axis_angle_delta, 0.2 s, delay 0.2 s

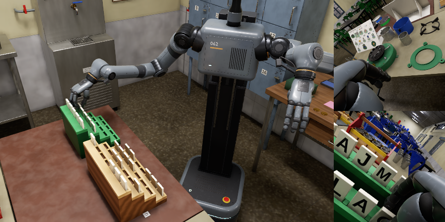R 399 -669 151, 20 -11 -97, 78 -58 23, 8, tips 16 34 123, 25 59 125, 6 58 125, -13 42 58. L 519 277 380, 0 0 -100, -100 0 0, 96, tips 17 13 122, 29 -106 123, 6 -107 125, -18 -107 121. Camera 1431 130 954, -79 -26 -56, -32 95 1

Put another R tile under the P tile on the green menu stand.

right gripper: 1.7; thumb: 0.0 -0.4 0.0; index: 0.1 0.5 0.0; middle: 0.0 0.6 0.0; ring: 0.0 -0.1 0.8
left position: 0.0 0.0 0.0
